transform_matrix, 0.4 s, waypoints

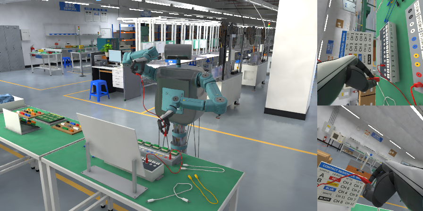R 559 -11 568, 47 11 -88, 85 -33 41, 1, tips 19 35 106, 19 56 108, 6 45 62. L 518 188 222, 38 45 -81, -81 59 -5, 0, tips 15 -37 124, 16 -58 125, 7 -45 63. Base. Camera 1754 979 832, -79 -54 -28, -57 83 1
right matrix: 0.245 0.848 0.470 0.559 0.938 -0.330 0.107 -0.011 0.246 0.414 -0.876 0.568; gripper: 0.001; thumb: 0.019 0.035 0.106; index: 0.019 0.056 0.108; middle: 0.006 0.045 0.062
left matrix: -0.452 -0.809 0.376 0.518 -0.677 0.586 0.445 0.188 -0.580 -0.053 -0.813 0.222; gripper: 0.000; thumb: 0.015 -0.037 0.124; index: 0.016 -0.058 0.125; middle: 0.007 -0.045 0.063
base: 0.000 0.000 0.000

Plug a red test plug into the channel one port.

right matrix: 0.246 0.848 0.469 0.559 0.938 -0.330 0.105 -0.008 0.244 0.415 -0.877 0.568; gripper: 0.000; thumb: 0.020 0.052 0.096; index: 0.023 0.039 0.094; middle: 0.006 0.045 0.063
left matrix: -0.453 -0.808 0.375 0.519 -0.679 0.586 0.442 0.189 -0.578 -0.054 -0.814 0.221; thumb: 0.018 -0.061 0.114; index: 0.021 -0.035 0.115
base: 0.001 0.002 0.001
